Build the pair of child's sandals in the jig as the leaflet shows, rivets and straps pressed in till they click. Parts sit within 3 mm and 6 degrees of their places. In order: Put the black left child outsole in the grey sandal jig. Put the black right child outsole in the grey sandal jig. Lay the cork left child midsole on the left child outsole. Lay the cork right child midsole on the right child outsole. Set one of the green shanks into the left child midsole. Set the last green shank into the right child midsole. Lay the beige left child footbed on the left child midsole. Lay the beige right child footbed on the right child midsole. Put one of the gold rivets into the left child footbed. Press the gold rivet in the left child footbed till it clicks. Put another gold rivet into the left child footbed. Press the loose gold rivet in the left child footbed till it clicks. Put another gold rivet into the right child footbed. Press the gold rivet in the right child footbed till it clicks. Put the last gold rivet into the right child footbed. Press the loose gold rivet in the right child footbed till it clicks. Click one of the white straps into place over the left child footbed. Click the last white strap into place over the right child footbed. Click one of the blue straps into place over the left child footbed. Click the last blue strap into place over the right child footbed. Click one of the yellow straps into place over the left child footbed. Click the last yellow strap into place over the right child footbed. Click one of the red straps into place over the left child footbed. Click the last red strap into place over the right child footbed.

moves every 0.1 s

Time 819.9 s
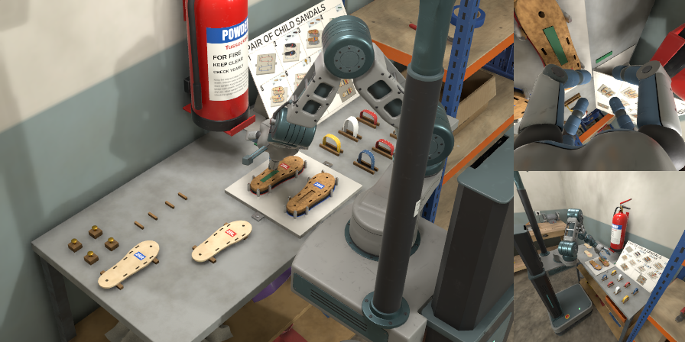C539 R513786629496567574517428567049t500470658i539500658m500538658r460500658e543683567

R499499502505504502500t500505500i494500500m500494500r506500500
R499500503506504503500t500505500i494500500m500494500r506500500e485507496
R499501503506505503500t500505500i494500500m500494500r506500500
R498503504505505502500t500505500i494500500m500494500r506500500
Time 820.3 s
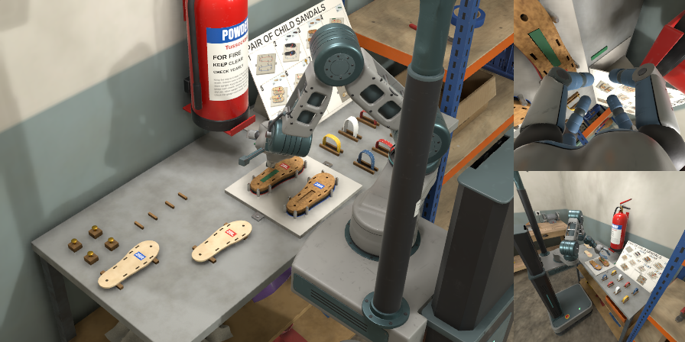C539 R513786630498562578523424561038t500475658i533500658m500532658r466500658e537686565

R498502504504504502500t500505500i494500500m500494500r506500500e485507499
R499502504t500505500i494500500m500494500r506500500
R498504504t500505500i494500500m500494500r506500500
R498504505t500505500i494500500m500494500r506500500
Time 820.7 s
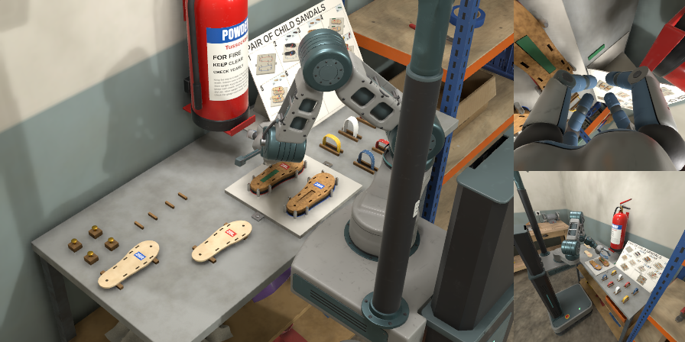C539 R512787632501558581528422556023t500482658i526500658m500524658r473500658e532688565

R498504505t500505500i494500500m500494500r506500500
R497505505t500505500i494500500m500494500r506500500
R498505505t500506500i494500500m500494500r506500500
R498506506t500506500i494500500m500494500r506500500
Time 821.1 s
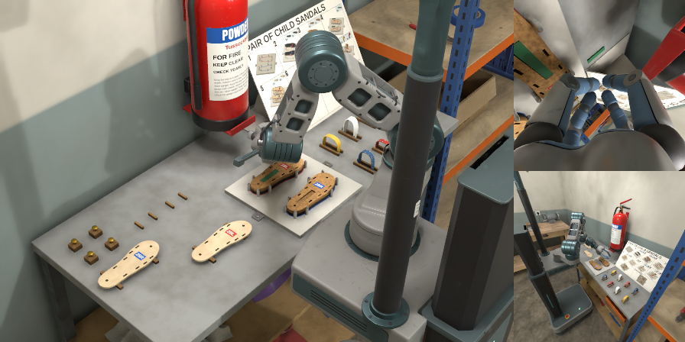C539 R511789634501558581528422556012t500488658i520500658m500518658r479500658e530690567

R497506506t500506500i494500500m500494500r506500500
R497506506i494500500m500494500r506500500
R497506506i494500499m500494499r506500499
R497507506i493500499m500494499r507500499
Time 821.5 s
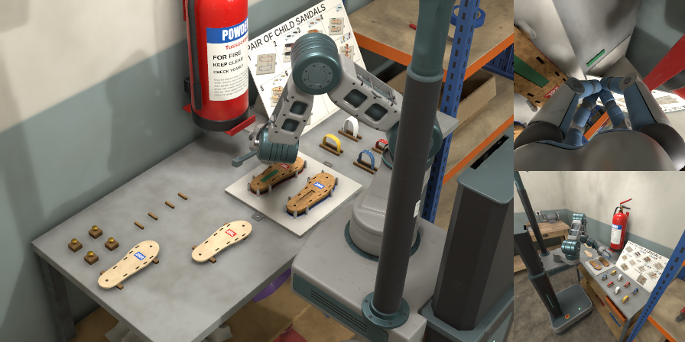C539 R510792637501558581528422556000t500493658i515500659m500511658r485500658e528693569

R497507506t500502499i492500499r507500499
R498506506r508500499
R498505506t500503498i494500497m500496498r505500497
R498505507t500505497i491500495m500493496r508500495
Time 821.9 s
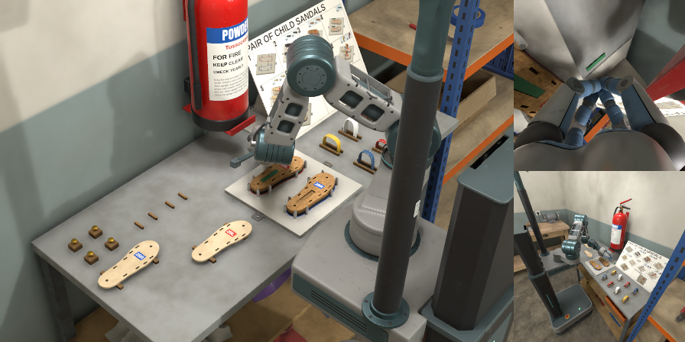C539 R509795640501558581528422556000t500492659i513500660m500510659r487500660e526695571

R499504508r508500495
R500504508t500505497i491500495m500493497r509500496
R499505507m500493497r508500496
R499505508
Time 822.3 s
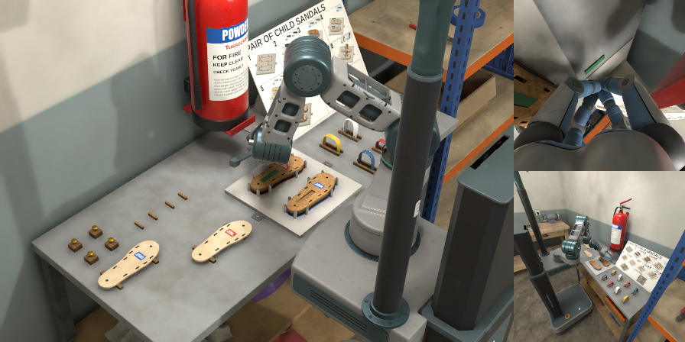C539 R508797643501558581528422556000t500493658i513500659m500509658r487500659e525697574

R499504508i492500496
R500504508t500504498
R500504507
R500503504
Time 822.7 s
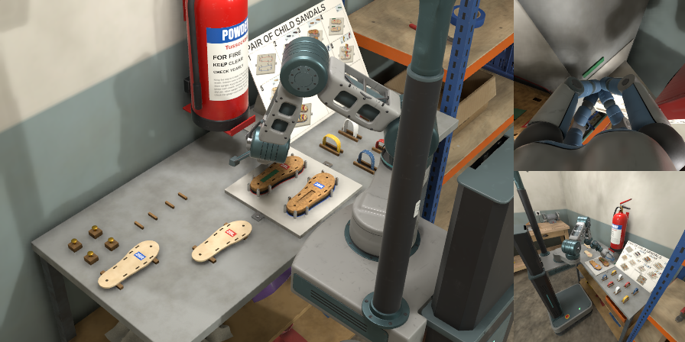C539 R508799647501558581528422556000t500492658i513500659m500509658r487500659e524699576

R500501502r507500496
hold
Ri493500496
R500500500500500501500
R499504506499501502500
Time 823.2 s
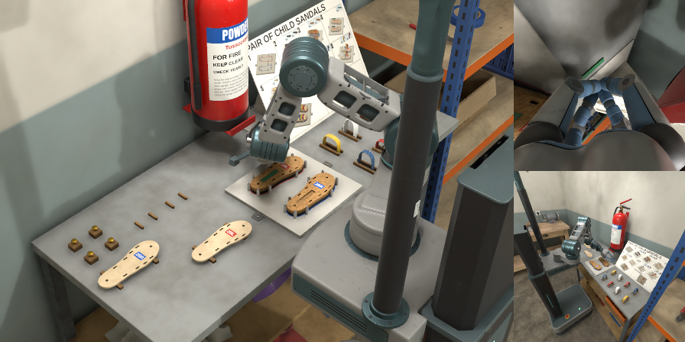C539 R508799647501558581528422556000t500493658i513500659m500509658r487500658e524699577

R499508512498501504500t500503498
R498510515497501505500
R499510515497502505500m500494497
R498508513r507500497
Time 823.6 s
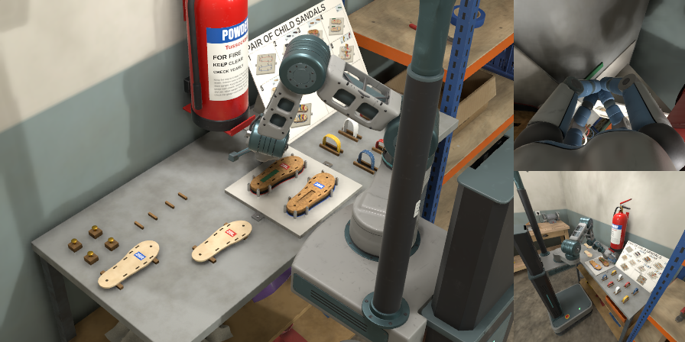C539 R507803653499561579534426558000t500492658i513500659m500509658r487500658e525701583

R498507511
R499506507500500501500t500503498
R500506505
R500506503i493500497r506500497
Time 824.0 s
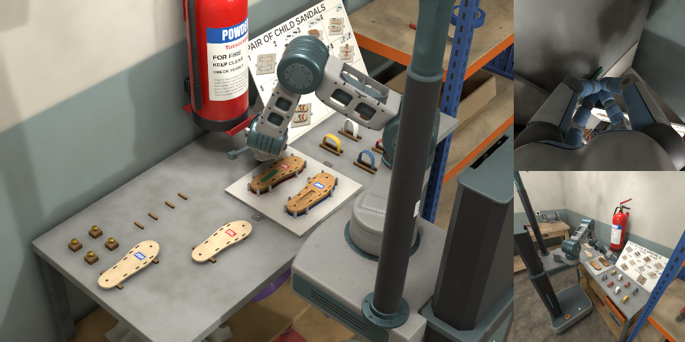C539 R507806657499561579536427558000t500492658i513500659m500509658r487500659e524704586

R499506501500499500500
R497504498499497500500i494500496
R495503495498495501500t500514491i476500484m500477485r524500485
R494502494498493501500t500524481i461500467m500461467r539500468
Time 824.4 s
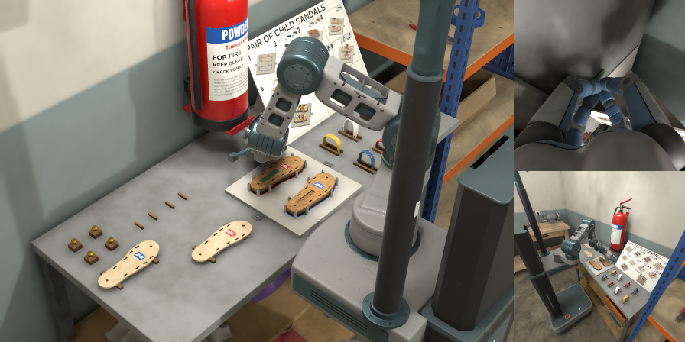C539 R506807656495562578534427560000t500494657i513500658m500508658r487500658e524704586

R493502493497492501500t500530474i454500456m500454455r546500456
R492501492497491501500t500525480i461500465m500460464r539500465
R491500491496489501500t500519485i468500474m500468473r532500474
R491500490497490500500t500514490i476500482m500475481r524500482
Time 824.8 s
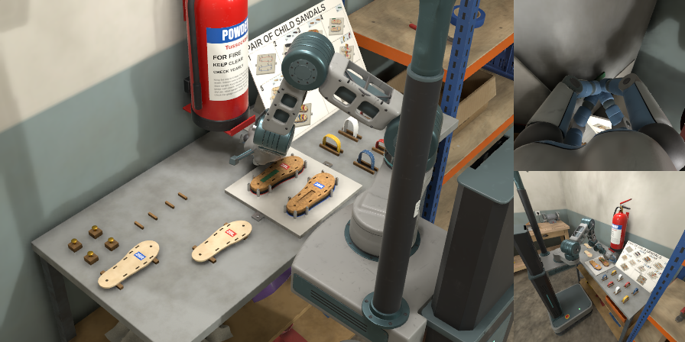C539 R502807653484565574526430567000t500494655i511500657m500507657r489500657e527701586

R490501490497492500500t500496502i503500501m500502501r498500501
R487501487t500495502i504500501r497500501
R486501484i503500501r497500501
R484502482500499500500t500497502m500499500r501500500
